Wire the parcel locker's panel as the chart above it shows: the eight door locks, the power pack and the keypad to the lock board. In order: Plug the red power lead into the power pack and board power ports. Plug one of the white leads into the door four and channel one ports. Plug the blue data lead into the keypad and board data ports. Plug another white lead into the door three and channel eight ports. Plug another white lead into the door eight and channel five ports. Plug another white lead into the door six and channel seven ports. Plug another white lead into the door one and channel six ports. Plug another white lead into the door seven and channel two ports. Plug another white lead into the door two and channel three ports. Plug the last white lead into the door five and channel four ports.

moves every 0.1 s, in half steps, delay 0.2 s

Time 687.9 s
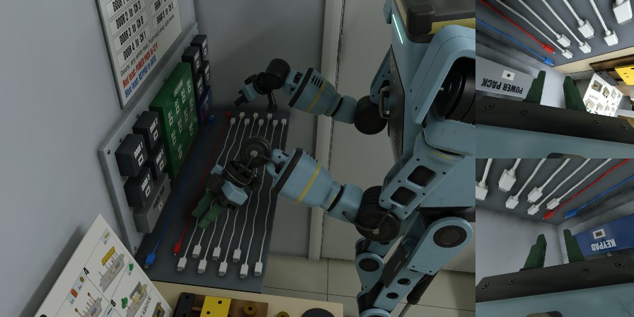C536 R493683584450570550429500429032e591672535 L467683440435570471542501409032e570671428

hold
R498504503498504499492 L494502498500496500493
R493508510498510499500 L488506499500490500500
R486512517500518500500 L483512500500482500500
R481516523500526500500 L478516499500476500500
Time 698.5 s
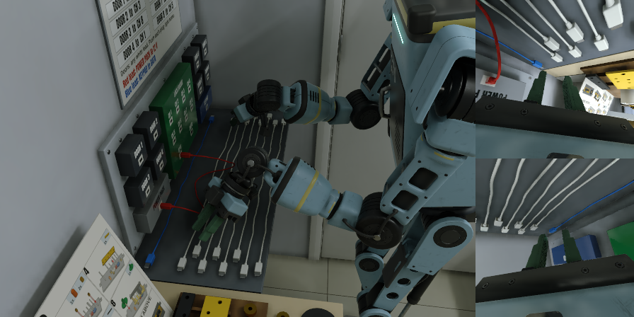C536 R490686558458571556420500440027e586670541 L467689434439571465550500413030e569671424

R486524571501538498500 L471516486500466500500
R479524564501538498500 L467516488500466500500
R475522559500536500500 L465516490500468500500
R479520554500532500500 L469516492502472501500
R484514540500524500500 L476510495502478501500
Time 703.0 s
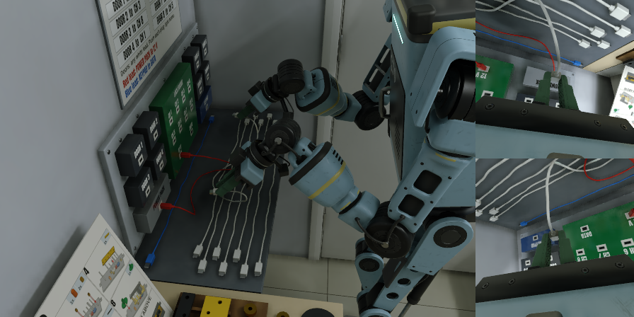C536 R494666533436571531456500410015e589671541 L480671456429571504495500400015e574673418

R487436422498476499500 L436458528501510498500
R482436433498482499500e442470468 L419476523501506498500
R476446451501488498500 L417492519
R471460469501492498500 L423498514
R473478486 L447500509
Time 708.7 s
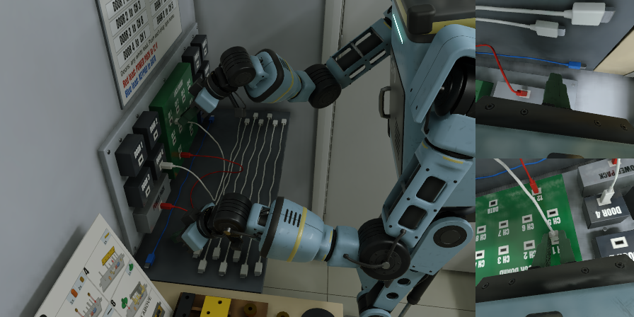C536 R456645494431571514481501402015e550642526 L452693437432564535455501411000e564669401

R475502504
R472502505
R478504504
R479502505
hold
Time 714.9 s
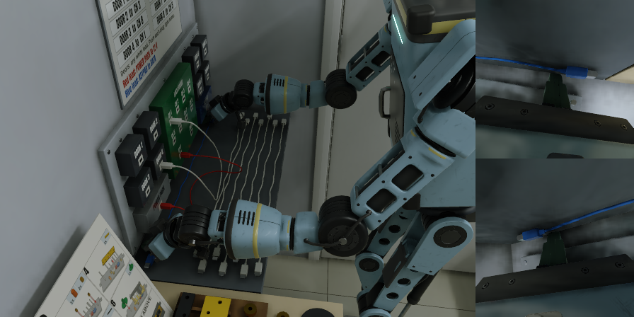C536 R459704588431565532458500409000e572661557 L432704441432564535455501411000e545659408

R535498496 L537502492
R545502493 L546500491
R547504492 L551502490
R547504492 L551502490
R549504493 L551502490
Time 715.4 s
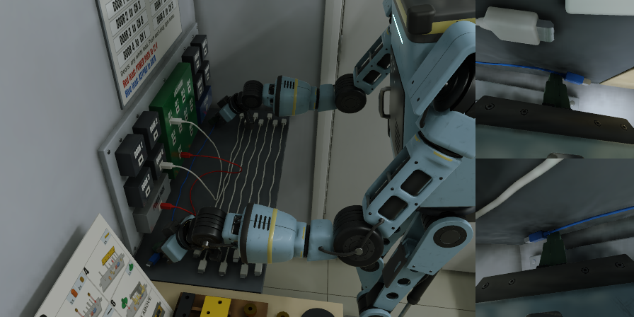C536 R467704587431565532458500409000e581666557 L440704439432564535455501410000e553665405

R546502494 L547502492
R535504496 L535500493
R522504496 L521498495
R510498500 L508492499
R503488500498500499527 L502484501500498500530
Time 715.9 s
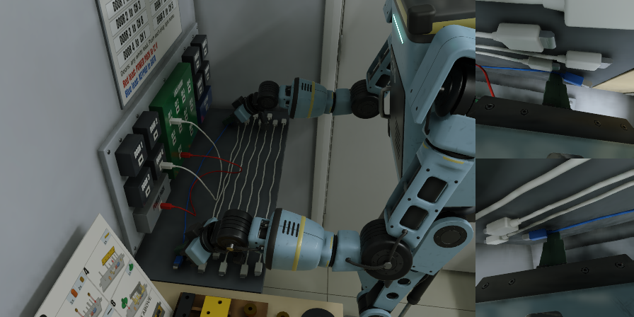C536 R478704585431565532458500409000e593670556 L454704436432564535455501410000e566670401

R497476500500504500500 L497474500500492500500
R497472500500510500500 L497474500500484500500
R500482503498518499500 L498482496500472497500
R503490507498524499500 L499492494500466497500
R503494510498526499500 L497496490501462498500
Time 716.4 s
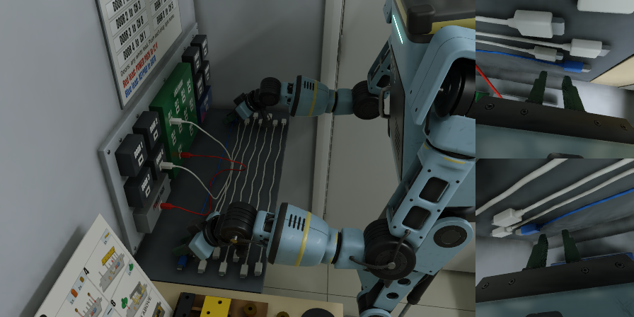C536 R480700585432565534455500411027e593671555 L454700436430564530461501408030e568671403

R503494507498528499500e477496474 L497498490501460498500
R503496507498530499500 L499498492500460497500
R504498508500530497500 L500498493500462497500
R505498506500530497500 L500500493500462497500
R505498506498530499500 L500500490500460497500e491488553
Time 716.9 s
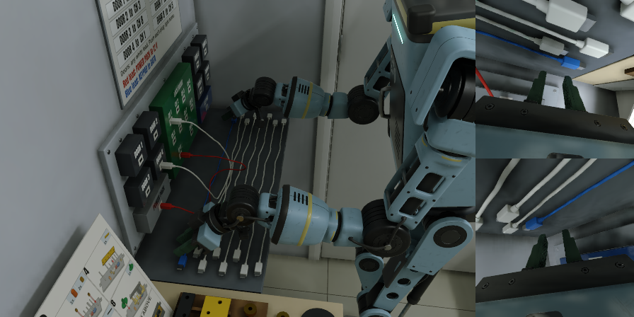C536 R480698586443567548434499425027e588670547 L454698434425566505495502400030e570672420

R504498508498530499500 L500498493500460497500e485490528
R505498506497530498500 L500496493500460497500e479490512
R505498506497528498500 L501498491501462496500e476490512
R505496506498528499500 L501496491501462498500e473488510
R508500506500530497500 L503498492501460498500e471484516
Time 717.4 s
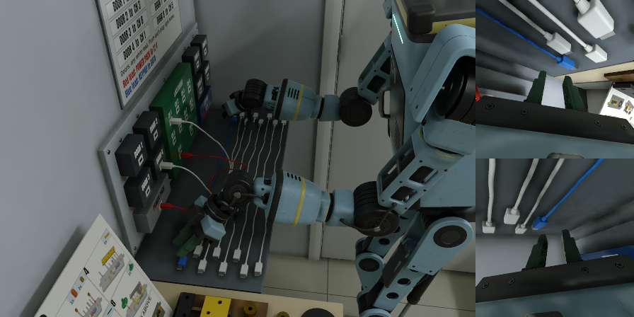C536 R482698588460569561416499446027e580667540 L454698431430568478532502405030e567669430

R504496505498530499500 L503494492501460498500e467482515
R504498505498530499500 L505498494501462496500e463480510
R506500505498530499500 L504500491501462496500e462478515
R506496505498528499500 L503496492501462498500
R506498505497526498500 L505500496500466497500
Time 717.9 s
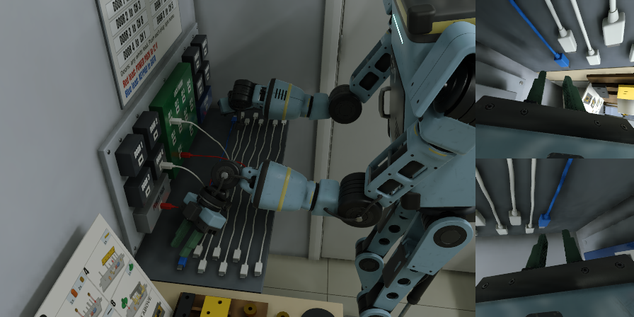C536 R483697590480570568404500471027e571662537 L455697429445570455564501423030e559665434

R503498502498520499500 L504498498500474497500
R503498500498512499500 L502498497501482498500
hold
R500500500500502500500
hold
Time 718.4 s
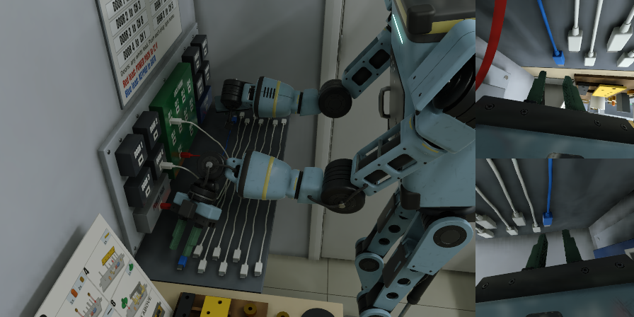C536 R485696590495571570400501492027e564657537 L455696428461571442583500444030e551659439

hold
R503510502 L500510503
R506520502 L501520506500502500500
R506532502 L500530507500504500500
R504534501 L499534504
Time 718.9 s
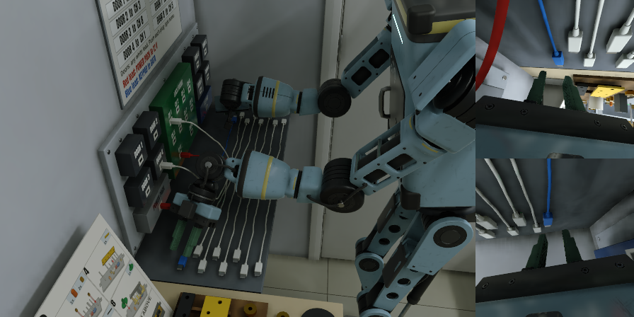C536 R485697591495571570400501493027e564657537 L456697428461571442583500445030e551659439

R503530500 L499530502
R500520500 L499520502
L500510500
R500504500
hold
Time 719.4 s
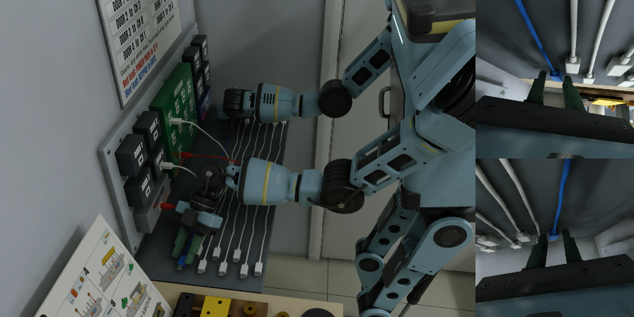C536 R486704591495571570400501493027e564658537 L455704429460571442582500443030e551659438

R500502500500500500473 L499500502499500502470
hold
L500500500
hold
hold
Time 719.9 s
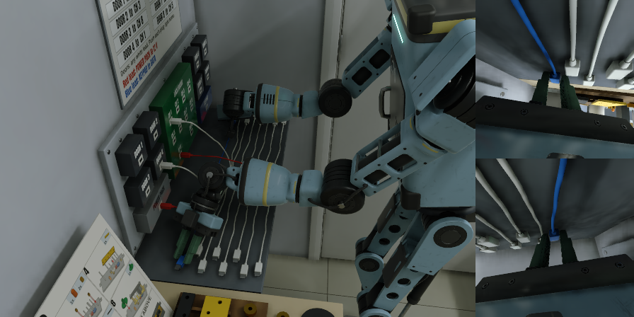C536 R486704591496571570400501493016e564658537 L455705429459571442582501443016e551659438

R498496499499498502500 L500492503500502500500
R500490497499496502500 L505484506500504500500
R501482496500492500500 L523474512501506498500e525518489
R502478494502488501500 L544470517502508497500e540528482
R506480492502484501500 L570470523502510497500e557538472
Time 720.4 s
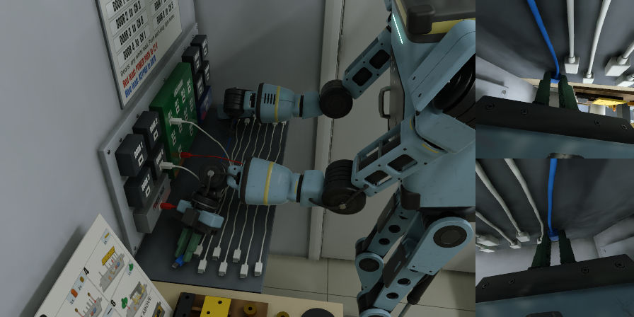C536 R486703591494571570400500491015e565658537 L456703429459571443581501442015e552660439

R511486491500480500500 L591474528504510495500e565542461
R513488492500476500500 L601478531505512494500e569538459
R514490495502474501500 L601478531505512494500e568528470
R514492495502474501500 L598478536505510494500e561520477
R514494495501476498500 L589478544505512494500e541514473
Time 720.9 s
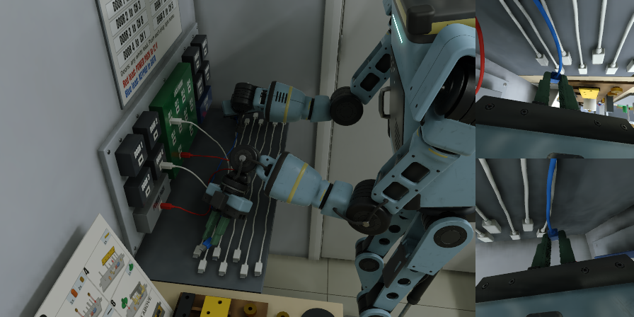C536 R488699589482571568403500475015e574664535 L476696436456574450575500434015e568670430

R514492495501476498500 L568478563505516494500e517508480
R510490493500474500500 L548476581505520494500e494500498
R506490492500474500500 L532474597505524494500e478494516
R503486492500474500500 L523474605505526494500e469488527
R503484490500474500500 L519474610505526494500e459482530
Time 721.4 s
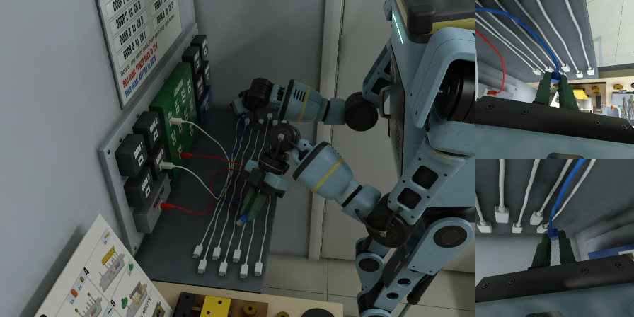C536 R491697587466571562412500452015e585670537 L497689451453579460564500424015e577673425

R501482488500474500500 L519474610505526494500e455478532
R500484490500474500500 L517478606505528494500e452478529
R501486491500474500500 L514480601504532495500e454478526
R501484491500476500500 L511484594501534498500e462478522
R501482488500476500500 L508488592502536501500e468478521
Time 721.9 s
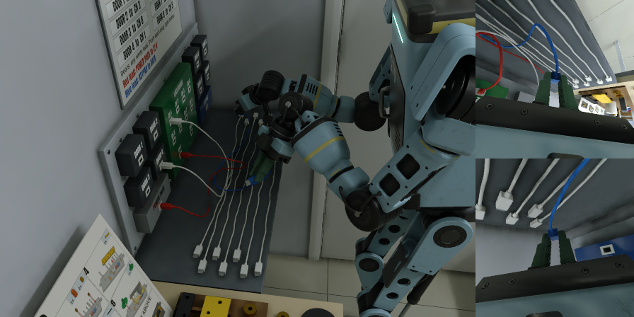C536 R492692584452571552427500432015e592672541 L503682481449583476543500410015e566668433

R504484488498474499500 L506492588502538504500e472480519
R503486490498474499500 L505494585502540504500e469480515
R500482490500474500500 L507492586500540503500e467474518
R498484489500474500500 L504492584500538503500e462470519
R489486487500474500500 L487492577501532506500e463470520
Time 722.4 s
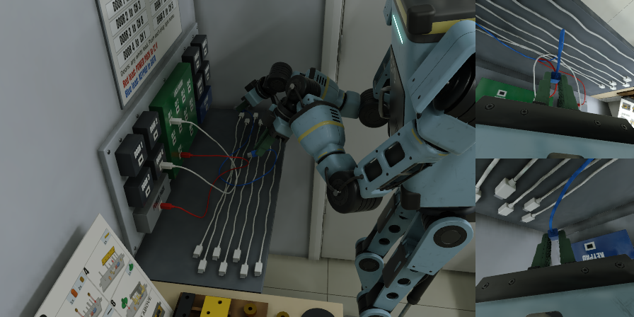C536 R492688581441571539445500416015e597673548 L506679505443582495510501400015e557662439

R482488487500474500500 L466496564503526507500e472472522
R472488487500474500500 L436496548503518510500e473472517
R468490487498476499500 L411496532503508512500e468468517
R464494489498478499500 L396500521503502512500e467464515
R461494492498480499500 L390498519503500512500
